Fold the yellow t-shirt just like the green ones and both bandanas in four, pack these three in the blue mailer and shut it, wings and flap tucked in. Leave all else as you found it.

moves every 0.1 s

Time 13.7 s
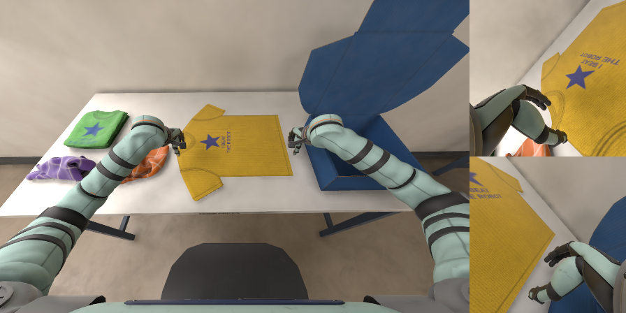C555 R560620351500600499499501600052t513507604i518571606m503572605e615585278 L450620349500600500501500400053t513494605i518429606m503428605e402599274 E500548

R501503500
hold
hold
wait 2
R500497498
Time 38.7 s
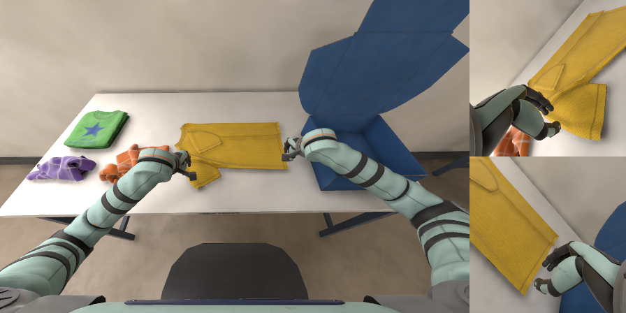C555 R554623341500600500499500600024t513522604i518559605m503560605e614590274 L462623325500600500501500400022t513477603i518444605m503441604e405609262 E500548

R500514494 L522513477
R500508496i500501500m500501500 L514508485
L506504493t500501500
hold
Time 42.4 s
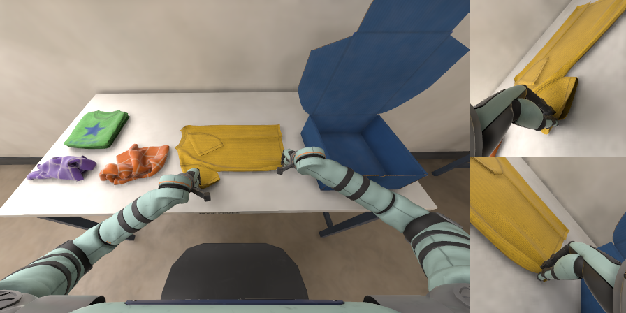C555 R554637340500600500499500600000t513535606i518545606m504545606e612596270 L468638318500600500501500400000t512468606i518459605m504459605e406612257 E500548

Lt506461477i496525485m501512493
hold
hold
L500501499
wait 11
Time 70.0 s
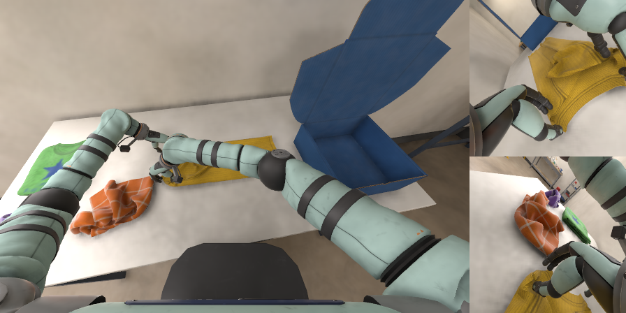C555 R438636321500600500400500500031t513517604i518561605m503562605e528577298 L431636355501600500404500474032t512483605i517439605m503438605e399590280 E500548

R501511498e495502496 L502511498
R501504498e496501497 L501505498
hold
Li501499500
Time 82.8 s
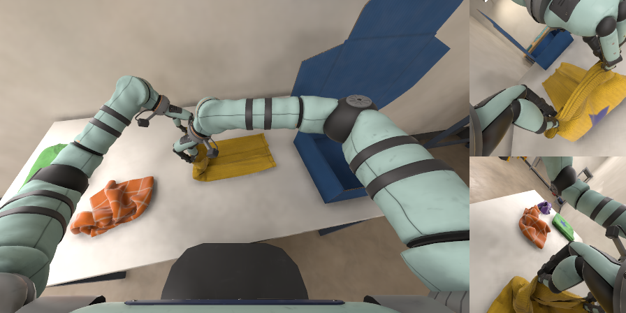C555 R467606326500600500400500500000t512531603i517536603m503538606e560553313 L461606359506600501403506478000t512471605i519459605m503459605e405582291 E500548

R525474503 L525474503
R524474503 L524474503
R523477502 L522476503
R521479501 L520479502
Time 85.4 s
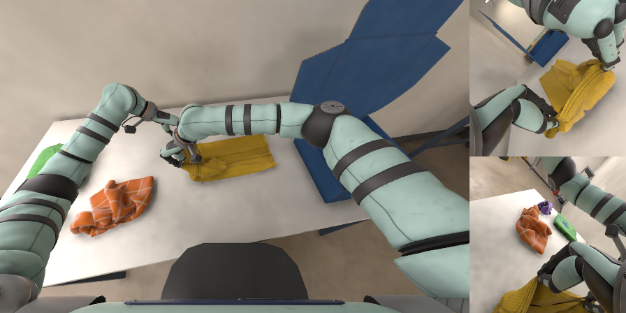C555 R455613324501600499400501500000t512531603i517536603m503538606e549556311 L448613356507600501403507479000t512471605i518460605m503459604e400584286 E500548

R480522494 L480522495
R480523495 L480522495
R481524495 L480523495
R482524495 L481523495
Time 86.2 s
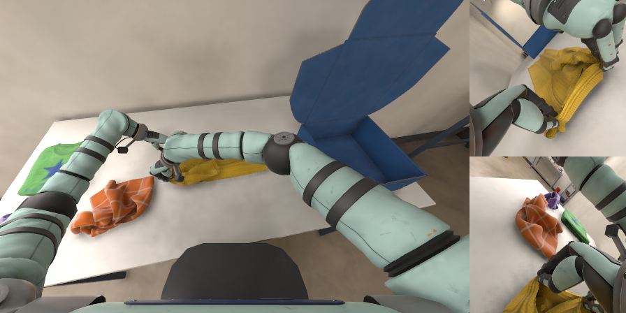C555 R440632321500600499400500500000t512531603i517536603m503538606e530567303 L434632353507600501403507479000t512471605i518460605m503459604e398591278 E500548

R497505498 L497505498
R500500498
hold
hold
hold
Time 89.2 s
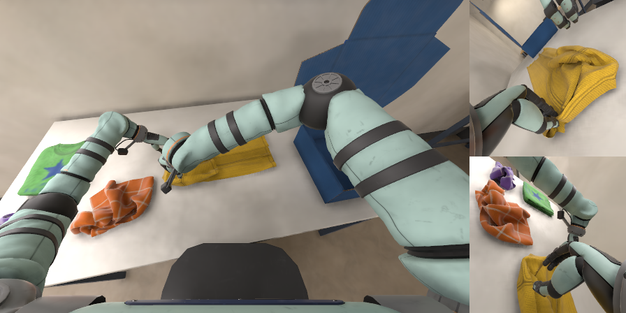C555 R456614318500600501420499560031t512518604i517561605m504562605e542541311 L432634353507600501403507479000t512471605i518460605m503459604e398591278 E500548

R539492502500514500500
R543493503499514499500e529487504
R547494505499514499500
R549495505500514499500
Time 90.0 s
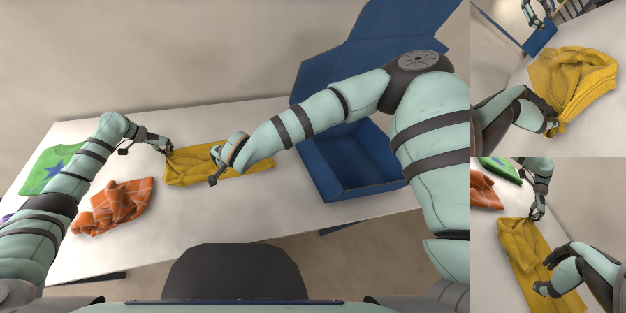C555 R493611323499600500448499585031t512518604i517561605m504562605e571534312 L432634353507600501403507479000t512471605i518460605m503459604e398591278 E500548

R517499501500504499500
hold
hold
hold
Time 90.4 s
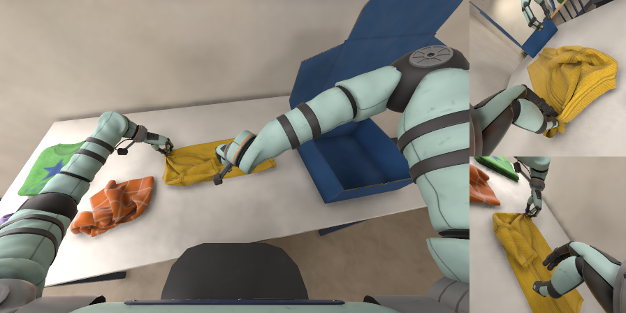C555 R495610323500600500449500586031t512518604i517561605m504562605e574533312 L432634353507600501403507479000t512471605i518460605m503459604e398591278 E500548

R497503503500502500500t500497500i500503500m500502500
R492507507500505500500
R487512510500508500500
R484516512500510500500
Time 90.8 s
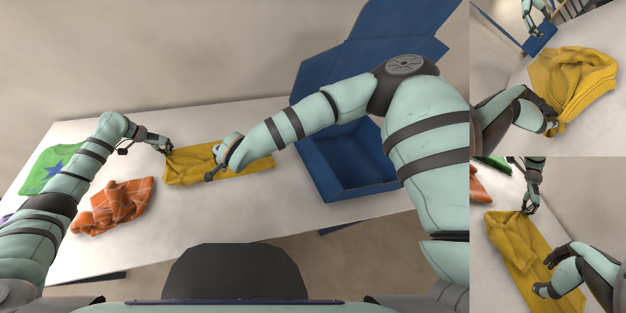C555 R490615327500600500458500591036t512515604i518564605m503564605e568536313 L432634353506600501403507479000t512471605i518460605m503459604e398591278 E500548

R485519512500510500500
R488520510501510500500
R492522506501509501500 L501498499
R495523503500508501500
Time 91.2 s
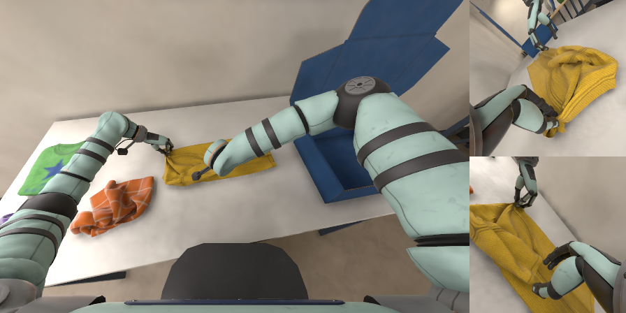C555 R486625331500600500471500596036t512515604i518564605m503564605e559544313 L432634353507600501403507479000t512471605i518460605m503459604e398591278 E500548

R498524501e488519499
R499524500501501500500
R500520499
R500514499
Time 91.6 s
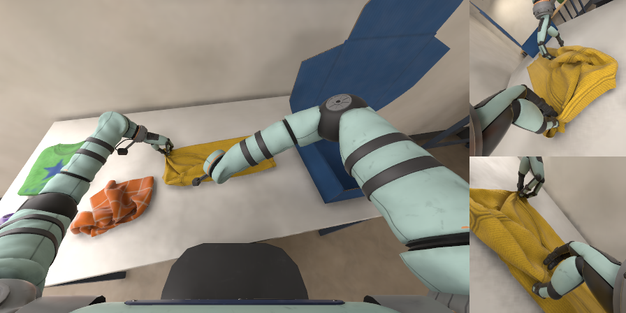C555 R485634331500600500474500596036t512515604i518564605m503564605e555552313 L432634353507600501403507479000t512471605i518460605m503459604e398591278 E500548

R501507499
hold
hold
Ri500500501
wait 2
Rt500505500i500495500m500495500
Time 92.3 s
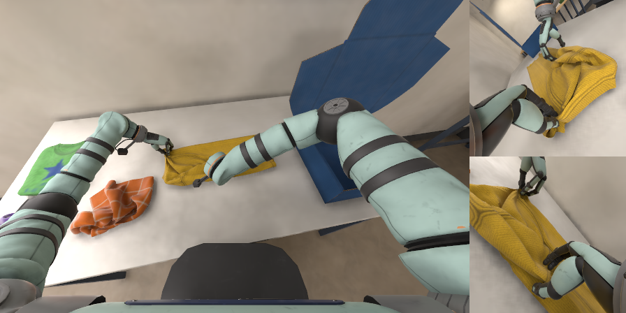C555 R485636332500600500474500596036t512515604i518564606m503564605e555554313 L432634353507600501403507479000t512471605i518460605m503459604e398591278 E500548

Ri500494499
Ri500494499
Rt500504500i500495500m500495500
hold
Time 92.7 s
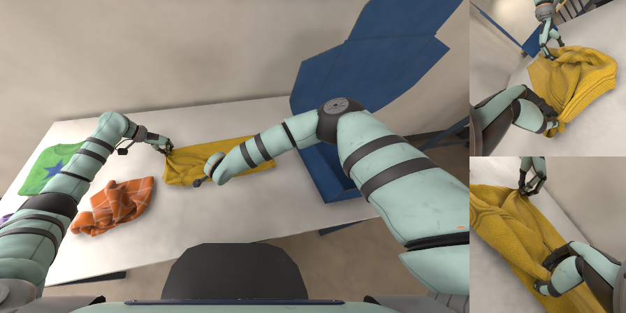C555 R485636332500600500474500596025t512520604i518557605m504558605e555554313 L432634353507600501403507479000t512471605i518460605m503459604e398591278 E500548

Rt500503500i500496500m500495500
Rt500503500i500495500m500495500
Rt500503500i500495500m500495500
Rt500504500i500495500m500495500
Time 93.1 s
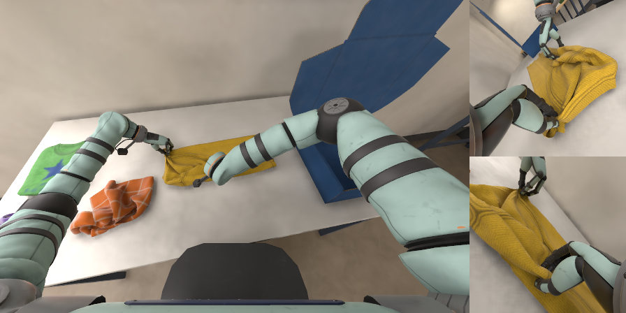C555 R485636332500600500474500596018t513523604i518554606m504553605e555554313 L432634353507600501403507479000t512471605i518460605m503459604e398591278 E500548

Rt500504500i500494500m500495500
Rt500504500i500494500m500495500
Rt500504500i500493499m500495500
Rt500505500i500492499m500495500
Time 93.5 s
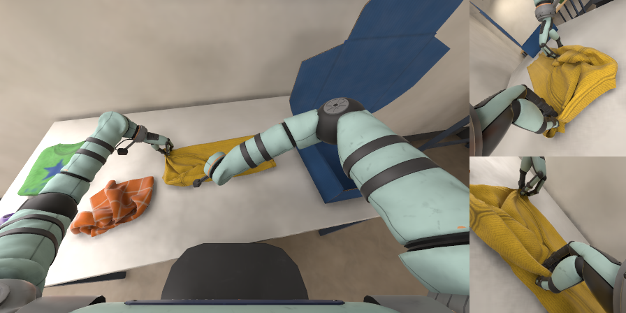C555 R485636332500600500474500596009t513526604i518548606m504547605e555554313 L432634353507600501403507479000t512471605i518460605m503459604e398591278 E500548

Rt500505500i500493499m500495500
Rt500506500i500493499m500494500
Rt500507499i500493498m500494499
Rt501511497i499492497m500496498
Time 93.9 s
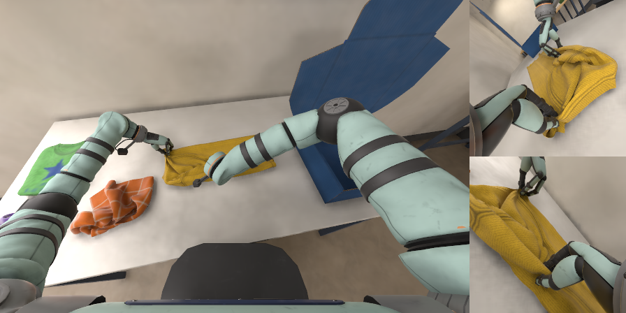C555 R485636332500600500474500596003t512527606i518543606m503542607e555554313 L432634353507600501403507479000t512471605i518460605m503459604e398591278 E500548

Rt503526490i498484493m501491495
Rt505537481i496476487m501487492
Rt505539478i497474485m501486491
hold
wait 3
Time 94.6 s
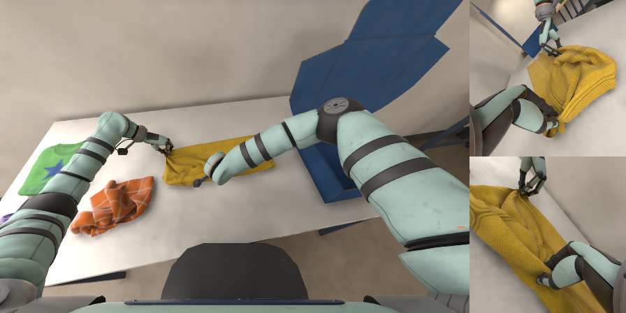C555 R485636332500600500474500596000t512529605i518542605m504542606e555554313 L432634353507600501403507479000t512471605i518460605m503460604e398591278 E500548

hold
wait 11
R498493500
R496486500
R495484500
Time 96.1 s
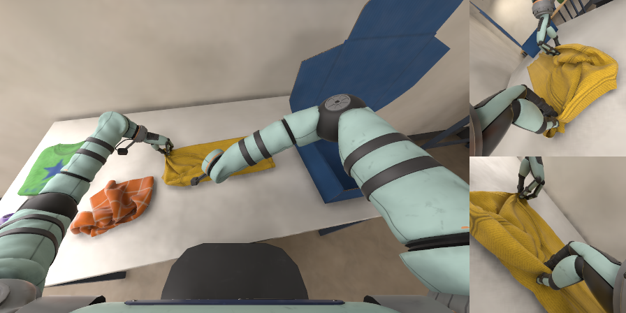C555 R483633332500600500474500596000t512529605i518542605m504542606e555552313 L432634353507600501403507479000t512471605i518460605m503460604e398591278 E500548

R495484500
R495484499
R496485499
R498490499
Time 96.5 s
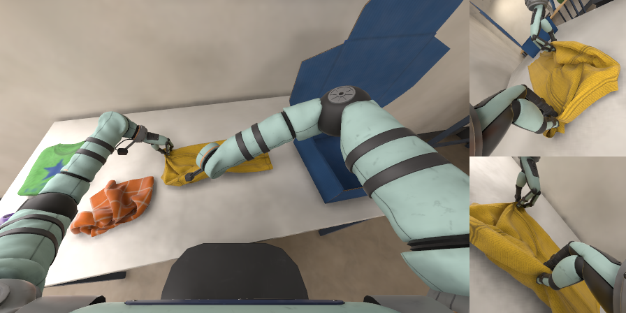C555 R481627332500600500474500596000t512529605i518542605m504542606e554548313 L432634353507600501403507479000t512471605i518460605m503460604e398591278 E500548

hold
hold
hold
R504504498
R507510496
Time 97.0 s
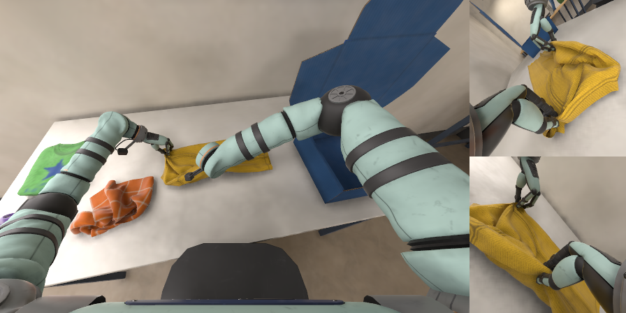C555 R482628332500600500474500596000t512529605i518542605m504542606e554548313 L432634353507600501403507479000t512471605i518460605m503460604e398591278 E500548

R508512496e503507500
R508512496e502507500
R508512496e503509500
R507511496
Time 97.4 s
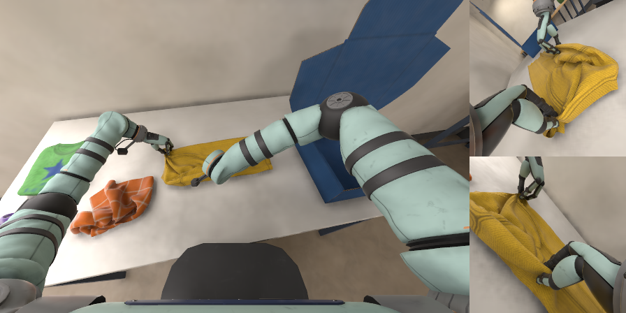C555 R485634330500600500474500596000t512529605i518542605m504542606e555552313 L432634353507600501403507479000t512471605i518460605m503460604e398591278 E500548

R505506497
hold
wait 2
Rt505534482i497478488m501488493
R500498499t502518492i499493496m500500497
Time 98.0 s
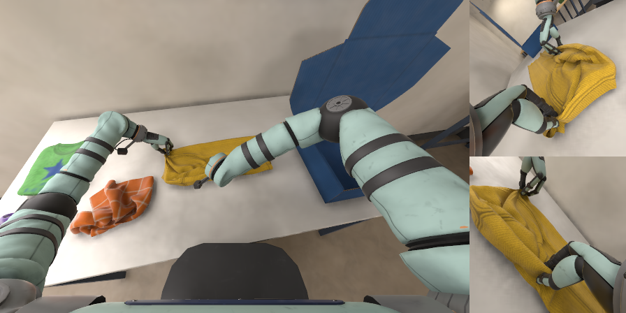C555 R486635330500600500474500596000t512529605i518542605m503542606e556553313 L432634353507600501403507479000t512471605i518460605m503460604e398591278 E500548

R500497499t501497499i500513501m500515501
R500496499t500489500i500517501m500517500
R500496499t501486500i500519499m501516499
R499496499t500490500i500510499m500507499
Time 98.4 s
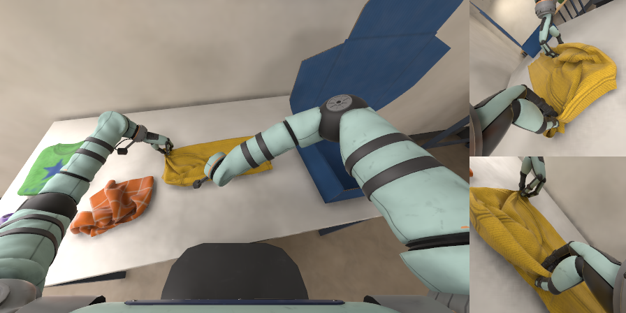C555 R485635330500600500474500596018t513524605i518555606m503556606e556552313 L432634353507600501403507479000t512471605i518460605m503460604e398591278 E500548

R499495499t500496500i500503499
R500495499m500499500
R500496499t500501500
R500496499t500501500
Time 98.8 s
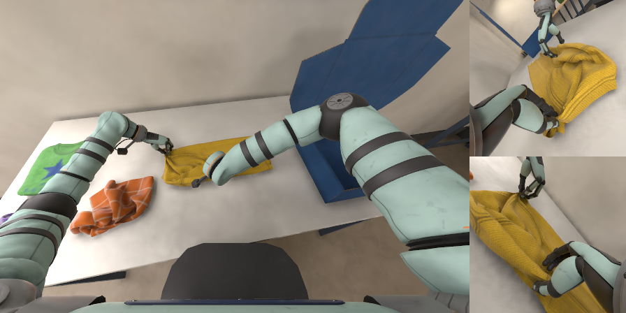C555 R485633330500600500474500596030t513518605i518561605m503561605e555552313 L432634353507600501403507479000t512471605i518460605m503460604e398591278 E500548

R500496499
hold
R501497499
hold
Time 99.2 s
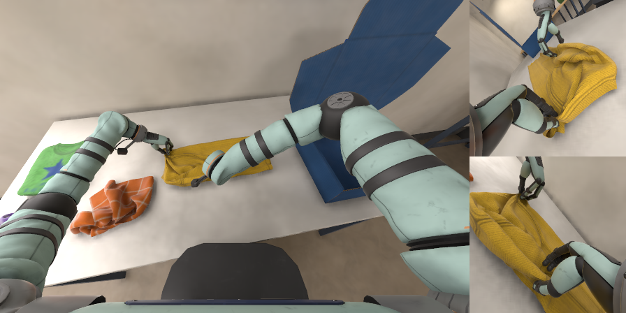C555 R484632330500600500473500596029t513518604i518561605m504560605e555551313 L432634353507600501403507479000t512471605i518460605m503460604e398591278 E500548

hold
hold
Rt500505500i500496500m500495500
hold
R500499499t500505500i500496500m500495500
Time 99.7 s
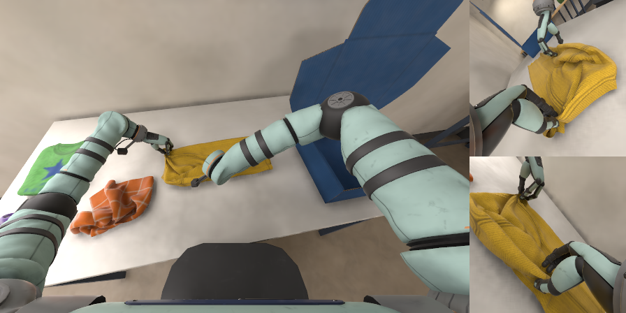C555 R484632330500600500474500596021t513522605i518557605m504556605e555551313 L432634353507600501403507479000t512471605i518460605m503460604e398591278 E500548

Rt500504500i500496500m500495500
Rt500504500i500496500m500495500
Rt500504500i500496500m500495500
Rt500504500i500496500m500495500
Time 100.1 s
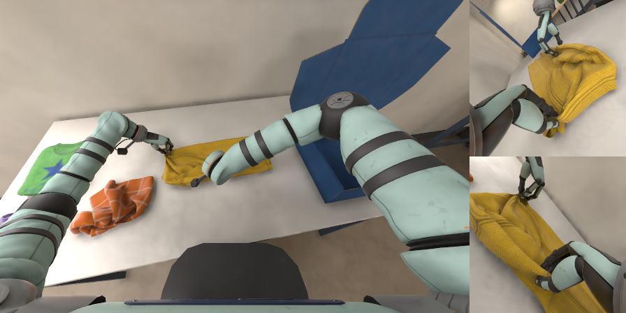C555 R484633330500600500474500596012t513527605i518553605m504550605e555551313 L432634353507600501403507479000t512471605i518460605m503460604e398591278 E500548

Rt500504500i500496500m500495500
Rt500505500i500495500m500495500
Rt500505500i500495500m500494500
Rt500505500i500495500m500494500
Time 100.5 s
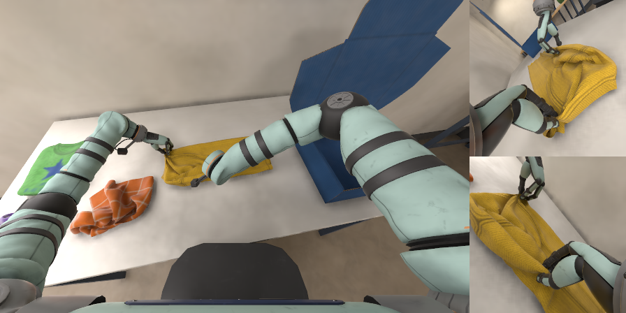C555 R484633330500600500474500596002t513531605i518547605m504544606e555551313 L432634353507600501403507479000t512471605i518460605m503460604e398591278 E500548

Rt500505500i500495500m500494500
Rt500507500i500494500m500494499
Rt500506499i500493498
Rt500504498i500493498
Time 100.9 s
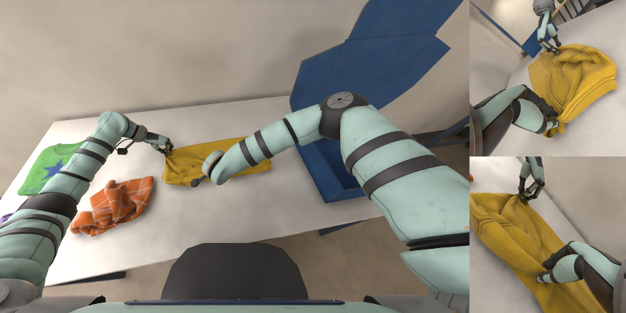C555 R484632330500600500474500596000t513531606i518544606m503541607e555551313 L432634353507600501403507479000t512471605i518460605m503460604e398591278 E500548

Rt500516496i499492498m501493497
Rt502530489i497484493m501490494
Rt504541479i496477487m502486491
Rt505544476i496475486m501485491
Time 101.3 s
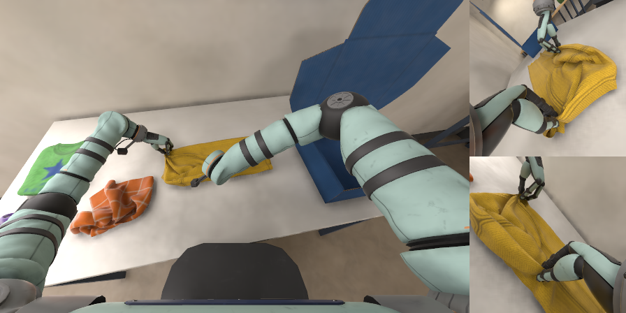C555 R484632330500600500474500596000t513533606i519543606m504540606e555551313 L432634353507600501403507479000t512471605i518460605m503460604e398591278 E500548

hold
R500498499i496474485m502486491
hold
R499499499
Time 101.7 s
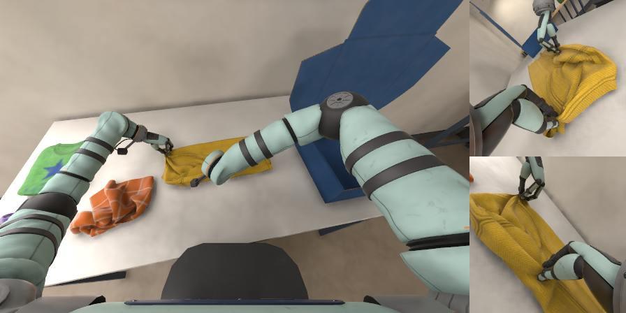C555 R484632330500600500474500596000t513534606i518543606m503539606e555551313 L432634353507600501403507479000t512471605i518460605m503460604e398591278 E500548

hold
hold
R500498498
R499498498
hold
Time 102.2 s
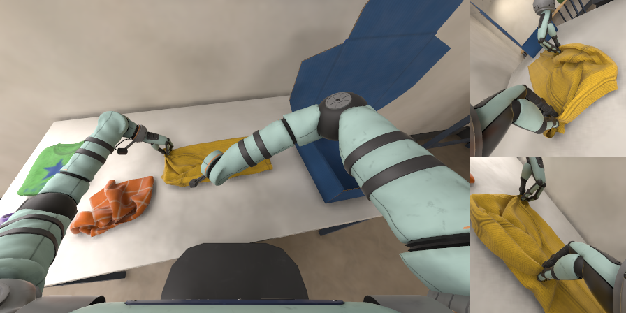C555 R483632330500600500474500596000t513534606i518543606m503539606e554551313 L432634353507600501403507479000t512471605i518460605m503460604e398591278 E500548

hold
R500499499
hold
hold
hold
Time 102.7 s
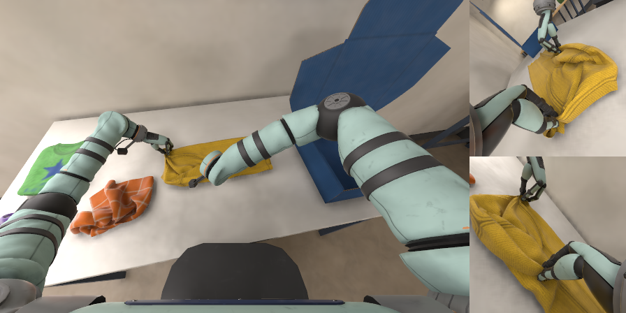C555 R483633329500600500474500596000t513534606i518543606m503539606e554551313 L432634353507600501403507479000t512471605i518460605m503460604e398591278 E500548

R501497499
R499494500
R496490502
R493485503
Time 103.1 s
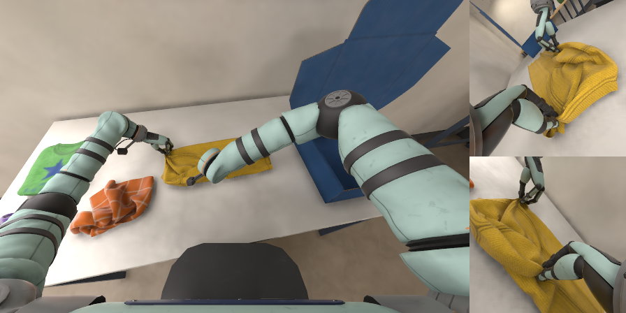C555 R481630330500600500474500596000t512534606i518543606m503539606e553550313 L432634353507600501403507479000t512471605i518460605m503460604e398591278 E500548

R491480505
R490477505
R490478505e492486499
R492482504
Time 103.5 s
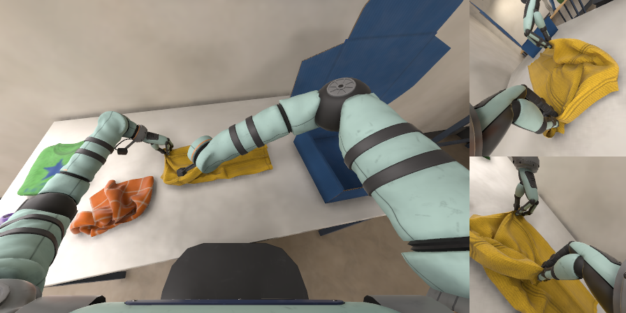C555 R477621333500600500474500596000t512535606i518543606m503539606e551545313 L432634353507600501403507479000t512471605i518460605m503460604e398591278 E500548

R495487502
hold
hold
R501498499t506541477
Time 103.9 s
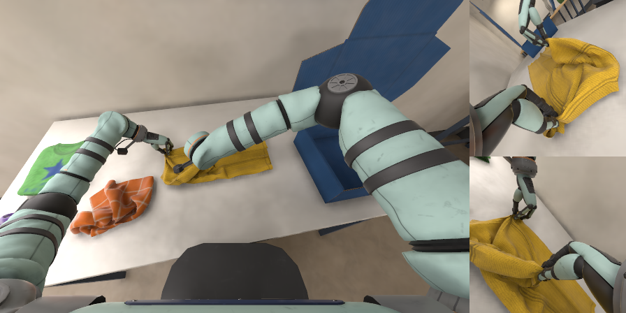C555 R476619333500600500474500596000t512535606i518543606m503539606e550543312 L432634353507600501403507479000t512471605i518460605m503460604e398591278 E500548

hold
hold
R496494501500499500500
R490488502500497500500
R486484504500495500500
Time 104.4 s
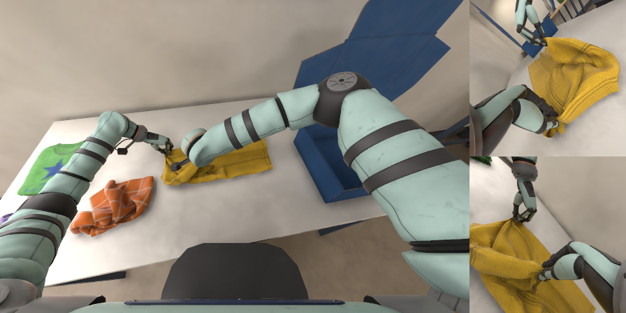C555 R473617334501600500472500596000t512535606i518543606m503539606e548542312 L432634353507600501403507479000t512471605i518460605m503460604e398591278 E500548

R484484505500494501500
R483486508500493501500
R483488510501492500500
R485492512501492500500
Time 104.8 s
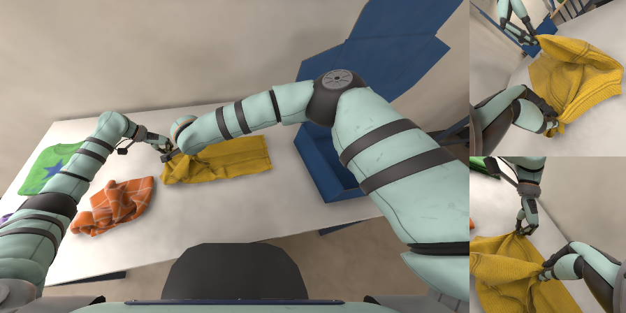C555 R466611338501600500462500592000t512535606i518543606m503539606e545541311 L432634353507600501403507479000t512471605i518460605m503460604e398591278 E500548

R487497514500491501500
R489505516500491501500
R491512519501491501500
R492516519501491501500
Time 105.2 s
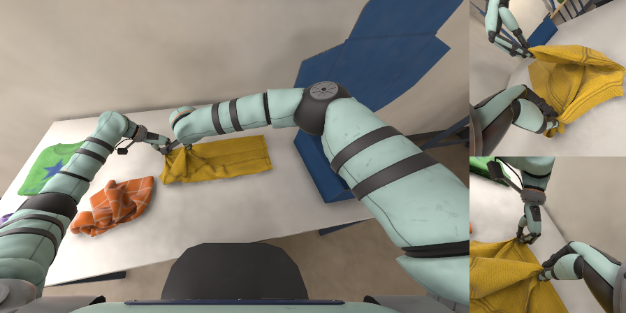C555 R460614345500600500449500586000t512535606i518543606m503539606e542546311 L432634353507600501403507479000t512471605i518460605m503460604e398591278 E500548

R494519518500491500500
R496520515500493500500
R498520512501496501500
R500520509501497501500
